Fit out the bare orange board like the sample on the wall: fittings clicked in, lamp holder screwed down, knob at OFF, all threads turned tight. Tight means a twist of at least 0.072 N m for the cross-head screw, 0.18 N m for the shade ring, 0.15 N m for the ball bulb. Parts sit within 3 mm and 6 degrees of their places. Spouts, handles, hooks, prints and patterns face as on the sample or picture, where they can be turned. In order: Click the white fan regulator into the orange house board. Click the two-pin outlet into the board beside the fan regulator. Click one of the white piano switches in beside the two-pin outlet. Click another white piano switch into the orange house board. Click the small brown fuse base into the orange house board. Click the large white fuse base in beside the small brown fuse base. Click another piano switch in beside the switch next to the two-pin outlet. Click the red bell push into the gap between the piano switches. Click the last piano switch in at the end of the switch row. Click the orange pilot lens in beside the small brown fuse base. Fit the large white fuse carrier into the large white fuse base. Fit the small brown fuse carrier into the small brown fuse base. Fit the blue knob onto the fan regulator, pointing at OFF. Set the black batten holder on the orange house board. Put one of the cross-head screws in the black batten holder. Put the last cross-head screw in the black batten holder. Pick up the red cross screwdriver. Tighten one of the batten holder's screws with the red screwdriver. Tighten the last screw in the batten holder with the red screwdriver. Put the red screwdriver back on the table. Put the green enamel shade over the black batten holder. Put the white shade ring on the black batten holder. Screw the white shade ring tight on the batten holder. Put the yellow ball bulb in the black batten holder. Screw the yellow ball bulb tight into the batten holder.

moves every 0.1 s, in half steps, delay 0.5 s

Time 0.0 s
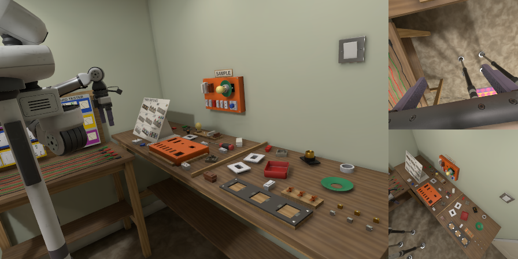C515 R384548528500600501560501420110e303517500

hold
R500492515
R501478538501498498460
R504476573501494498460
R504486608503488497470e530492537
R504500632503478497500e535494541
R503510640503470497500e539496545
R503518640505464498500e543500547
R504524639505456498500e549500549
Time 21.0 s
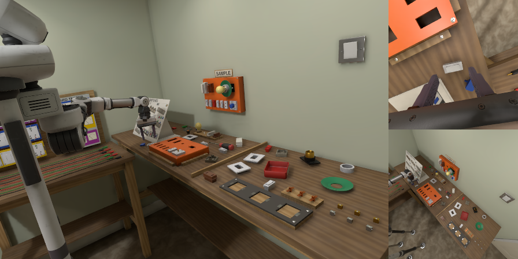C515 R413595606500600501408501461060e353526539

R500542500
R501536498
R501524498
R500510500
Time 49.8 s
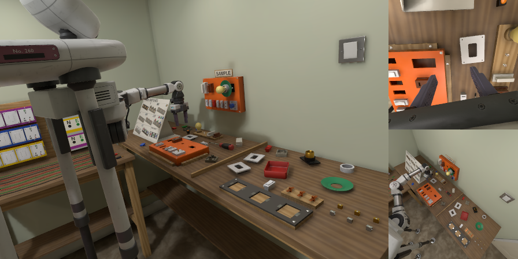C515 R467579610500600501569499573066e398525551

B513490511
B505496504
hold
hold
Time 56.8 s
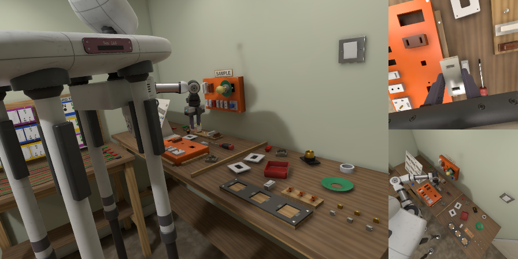C515 R484579580491599511574499567033e401514554

R450540531500422500500
R476540516502456501500
R494526504502482501500
R499512502
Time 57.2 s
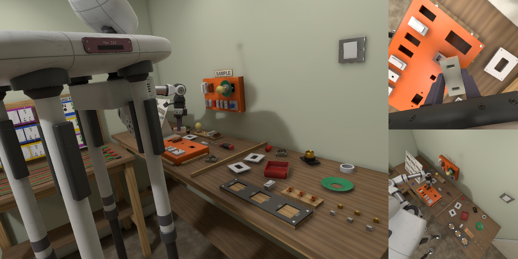C515 R461583589486599501500499600033e390514547

hold
hold
hold
R503502499
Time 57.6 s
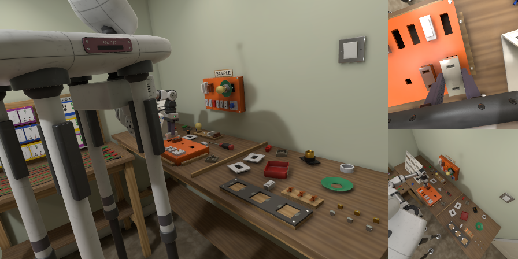C515 R449591596489599493445500584033e386517546

R503506499
R503510499
R500512500
R500508500
R500504500
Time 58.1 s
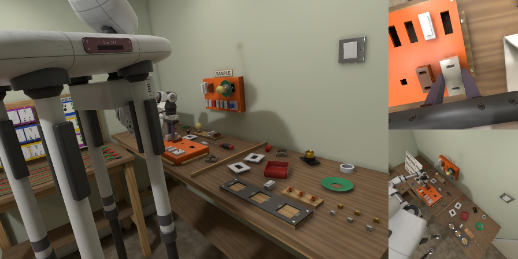C515 R449592596489599493443499582033e386518546

hold
hold
R500508500
R500518500
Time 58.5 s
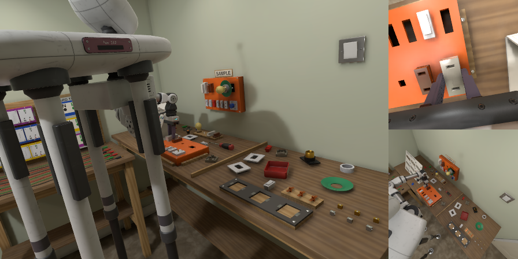C515 R449594596489599493443499582033e386519546

R500528500
R500532500
R500534500
hold
R498534499497500501500
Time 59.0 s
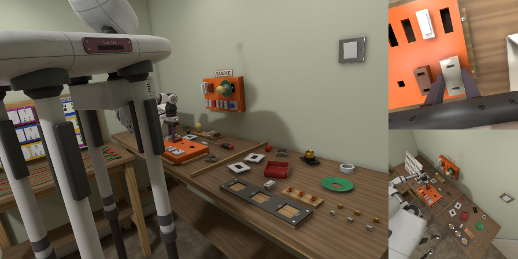C515 R449595596489599493443499582033e386519546

hold
R500532500
R500520500
R500508500
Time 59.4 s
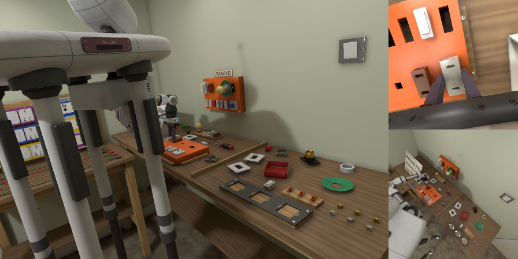C515 R449597596489599494443499582033e386520547

R500502500
R500500500
R500498500
R500496500
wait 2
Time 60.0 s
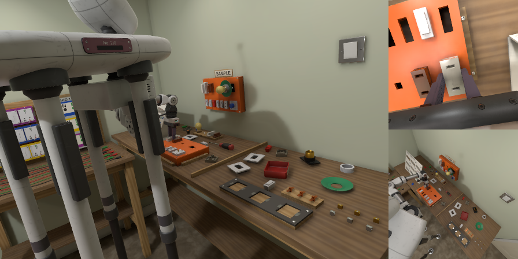C515 R449597596488599494443499582033e386520547

R500496500498500499510
R500496500498500499509
hold
hold
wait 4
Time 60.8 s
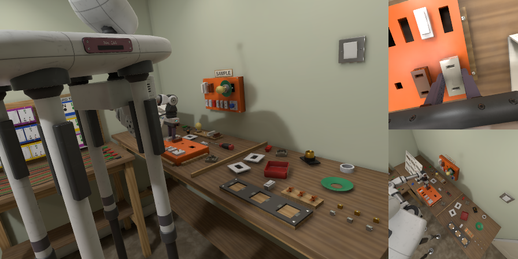C515 R449597596488599494443499582035e386520547

R503478499
R512454497500500500518
R549450482503500497500
R588466468505500493500
R613482459505500493500
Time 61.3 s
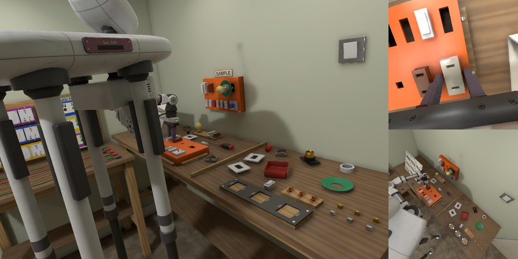C515 R449596596488599493443499582042e386519547

R620494458505498493500
R619504455504498491500
R617510456504500491500
R607522459506500492500
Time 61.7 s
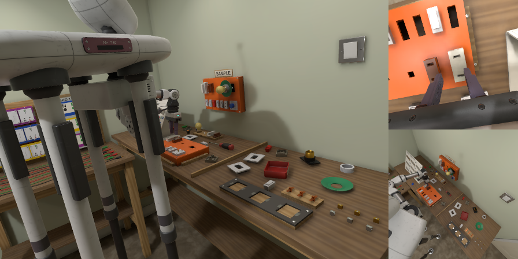C515 R456588593490599494443499582042e387516547

R592530468505500493500
R557532479502498494500
R525528491
R505518498501500498500
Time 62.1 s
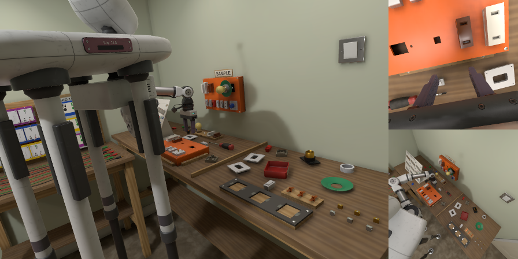C515 R481587585496600498442499582060e399514553

R500508500
R500504500
hold
R500500500
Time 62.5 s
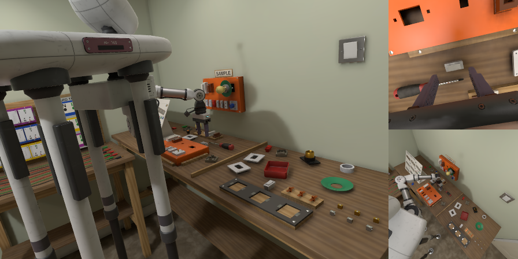C515 R497593579499600501442499581060e411517559

hold
R500502500
R498512504
R496526505500502500500
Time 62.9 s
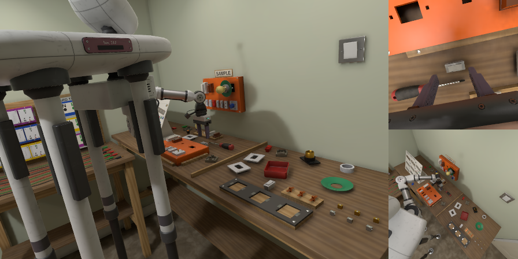C515 R498595579500600501442499582060e411518559

R496538505
R498544504
R499536502
R500524500
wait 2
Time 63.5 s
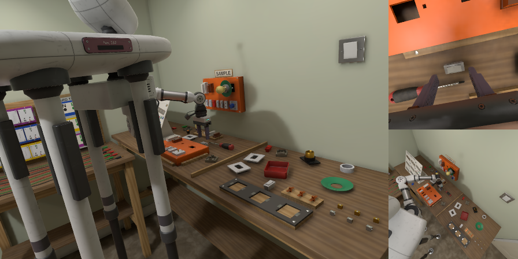C515 R497598579500600501443499582060e411520560

R500500500
R500500500500500500473
hold
hold
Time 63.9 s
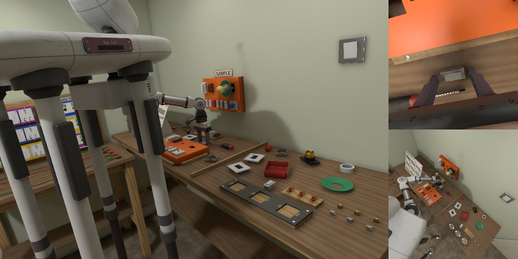C515 R497605580500600501443499582060e412523561

hold
hold
hold
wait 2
R500472500
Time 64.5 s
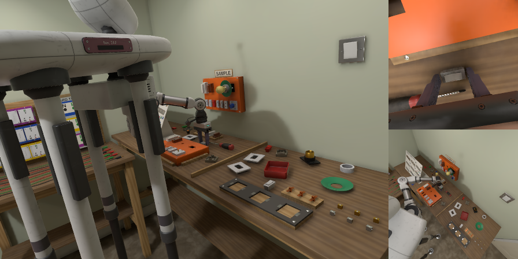C515 R497605580500600501443499582046e412523561

R494442498
R469416491500506500500
R439412480500514500500
R403434472500530500500
R381464462497552501500
R374486459497576501500e381514427
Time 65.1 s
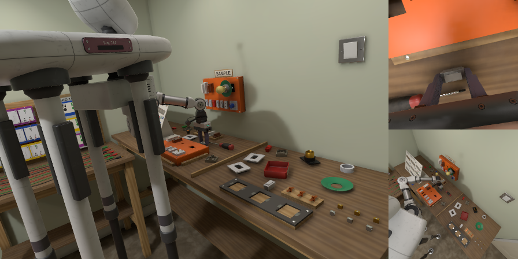C515 R497602580500600501443499582045e411520560

R376496458499596502500
R388504461500606500500
R401508467500610500500
R413514469499612502500
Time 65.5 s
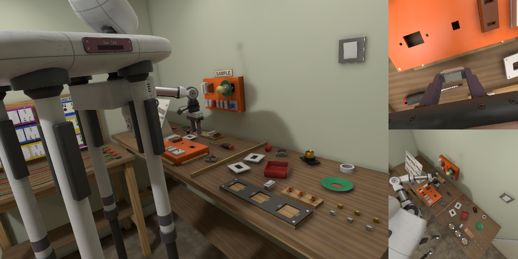C515 R482586575500600502457499590045e393513549

R425522472499608502500
R450530479499580502500
R474532489500548500500
R491524496500522500500
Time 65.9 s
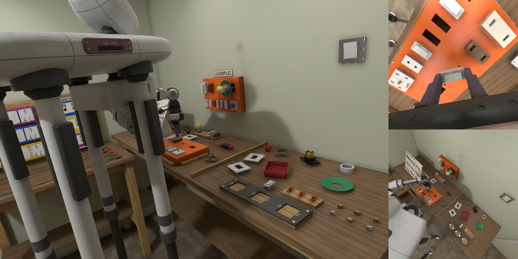C515 R460585567500600501515499599045e375517536

R498512499
R500504500
hold
hold
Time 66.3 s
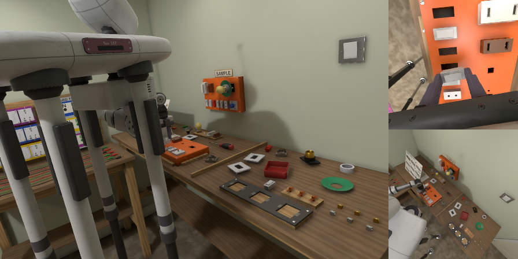C515 R444590561500600501577499564045e363526523

hold
R500504500
R500508500
R500512500
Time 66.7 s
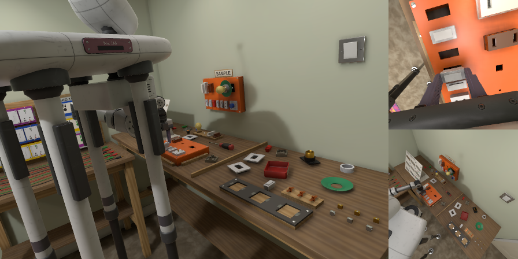C515 R443593561500600501583500556045e362528522

R500514500
hold
hold
R500500500
hold
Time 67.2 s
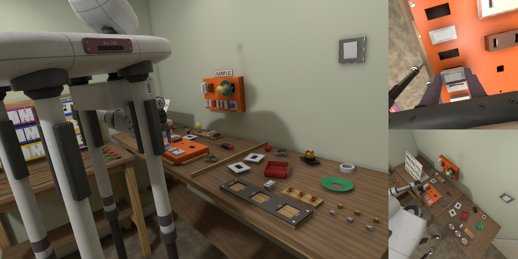C515 R443594561500600501582500557045e362528522

R500502500
R500510500
R500518500
R500524500
R500528500
R500530500
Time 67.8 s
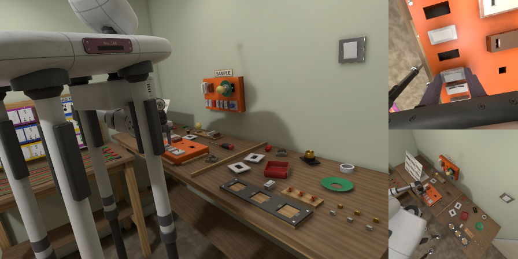C515 R443596561500600501582500557045e361529522

hold
hold
R500518500
R500508500
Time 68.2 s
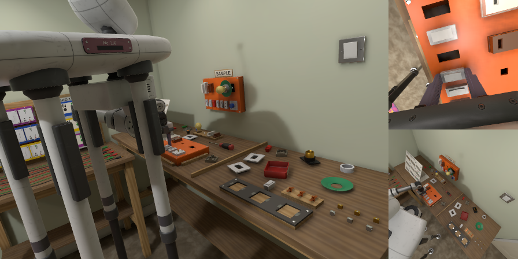C515 R443598561500600502582499557045e362530523

R500502500
R500500500
R500498500
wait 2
R500498500498500499510
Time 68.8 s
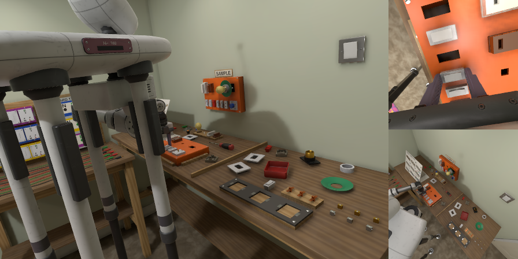C515 R443598561500600501583499556045e362530523

hold
hold
hold
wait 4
R510476498500498500500
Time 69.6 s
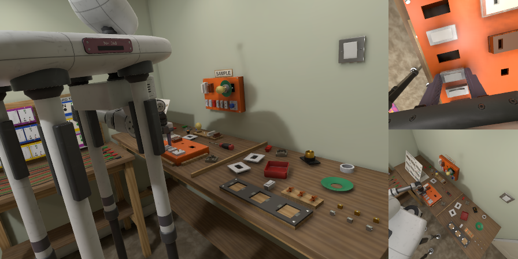C515 R443598561500600501583499556050e361530522

R527456492500494500505
R568458479499488502500
R606474467499482502500
R626484460500480500500
R631492458500480500500
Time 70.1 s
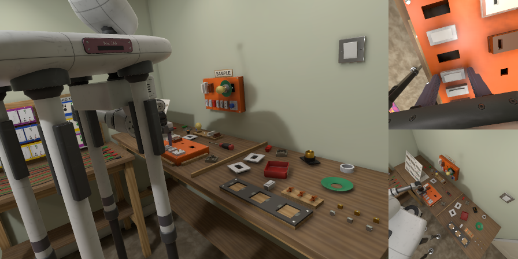C515 R443597561500600501583500556055e361530522

R631494458500482500500
R633498459501482498500
R632500461499484497500
R633500463498486499500
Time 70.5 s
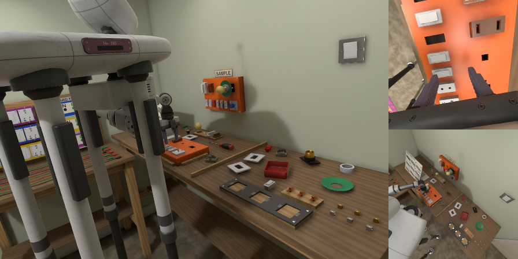C515 R456590557499600501578500563060e370524533

R635500464500488500500
R634500466501490498500
R634502466501492498500
R633502470501492498500
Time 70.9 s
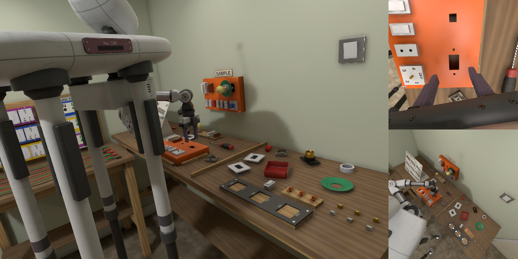C515 R484588549499600501568500573060e395519552

R635504473501494498500
R637506476501496498500
R638508478
R636510482
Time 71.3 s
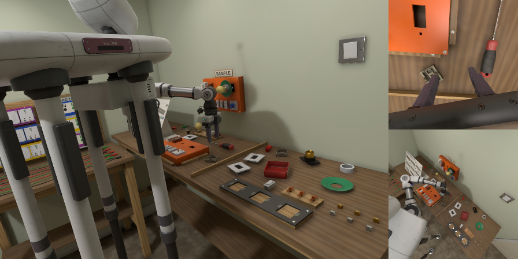C515 R516588540500600501561500580060e434518563

R631514488
R620518495500502500500
R587522500
R550524504501502498500
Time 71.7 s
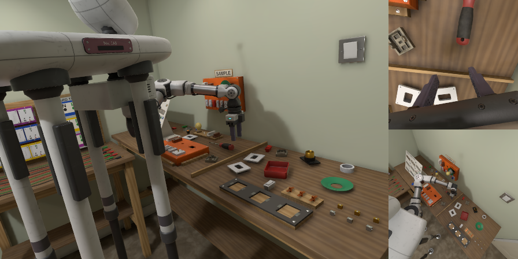C515 R542589535500600501557500582060e457519562

R519518506
R506510502
hold
hold
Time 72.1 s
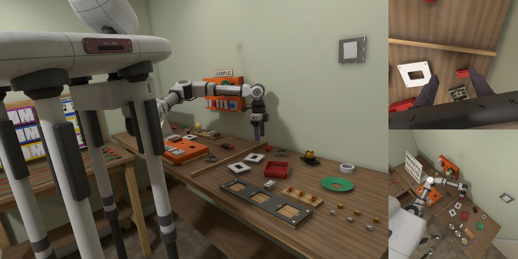C515 R572592531499600500558500582060e486526551

hold
hold
hold
R500512504500502500500
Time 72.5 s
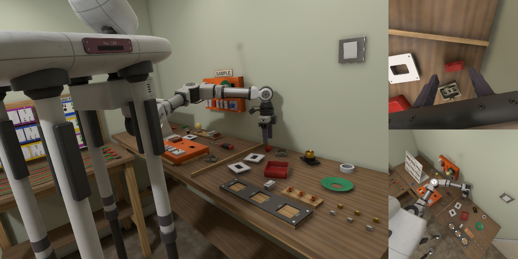C515 R576595531500600500558500581060e488528550

R502526505500504500500
R502540505
R502544501
R500536500
R500522500
R500512500
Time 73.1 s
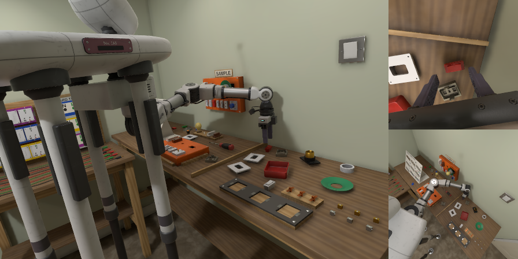C515 R576595532500600500559499581060e488528550

hold
hold
R500500500500500500473
hold
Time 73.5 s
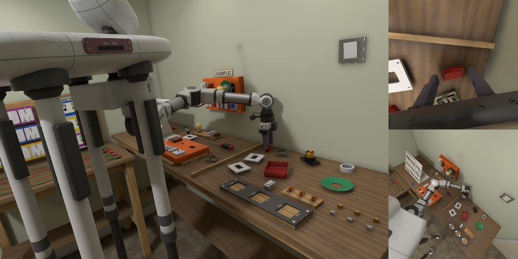C515 R576604532500600500560500580060e489532551

hold
hold
hold
hold
hold
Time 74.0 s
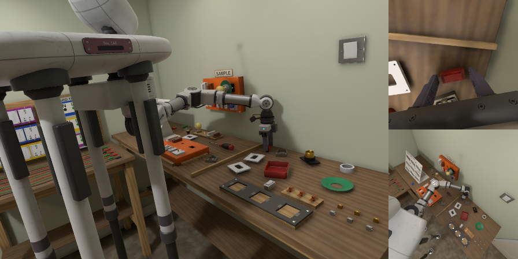C515 R576605532500600500559499580060e489533551

hold
R498470499
R491438501
R463410500
R428404500
R395424505500502500500
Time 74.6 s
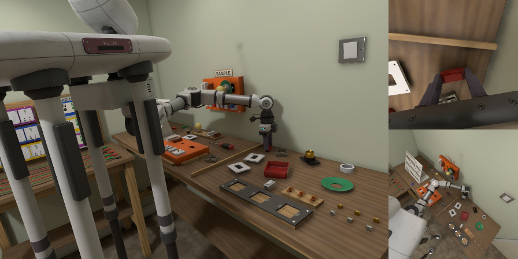C515 R576605532500600500559499580045e489533551

R373452511
R362474517499504502500
R360486523e367488532
R359494529497504501500e362498524
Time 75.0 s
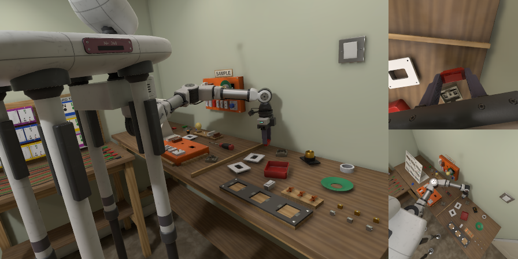C515 R573594532501600501560499580045e485527552

R360500534497506501500
R361502536499508502500
R362504537499508502500
R364504540499508502500
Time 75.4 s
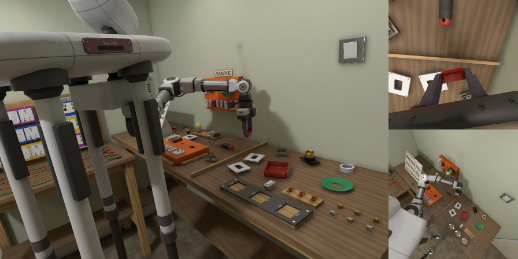C515 R548582534501600501561498579045e462517560

R362506543499508502500
R363504546499510502500
R365506547499512502500
R366506549500512500500
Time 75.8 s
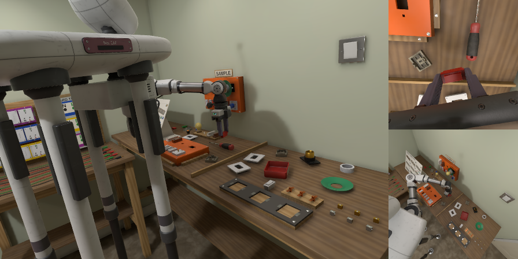C515 R519582541501600501564499577045e431516563

R366506549500514500500
R368508550499514502500
R370512551501514503500
R374520551501516503500
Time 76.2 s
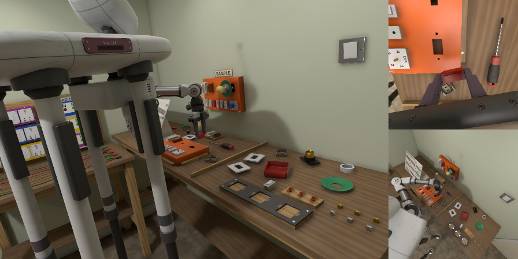C515 R490583550500600501569499573045e400519555

R385528545500514500500
R425536529500510500500
R463538515
R490528504501502503500
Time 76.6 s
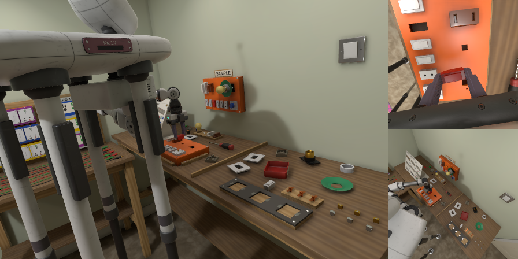C515 R462584560500600500576500565045e374524538

R497514501
R500504500
hold
hold
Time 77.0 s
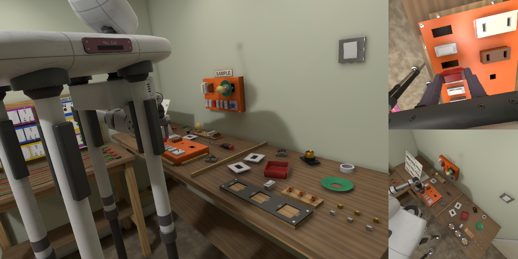C515 R438591569500600500582500558045e361531522

R502502501
R502506501
R500510500
R500514500
